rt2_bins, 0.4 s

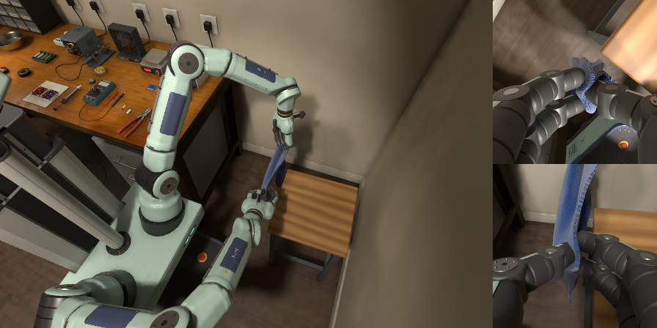R 404 383 640, -7 82 -56, 100 8 -2, 0, tips 0 -9 177, 15 8 178, -15 8 179. L 389 629 664, 1 -1 -100, 68 -73 1, 0, tips 0 20 174, 15 2 176, -15 1 176. Camera 578 -98 1588, -26 50 -82, 92 39 -5

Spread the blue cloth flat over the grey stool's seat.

0 193 118 93 130 151 96 255 128 128 128 128 128 128 128 128 128 188 118 95 129 116 128 255 128 128 128 128 128 128 128 128 128
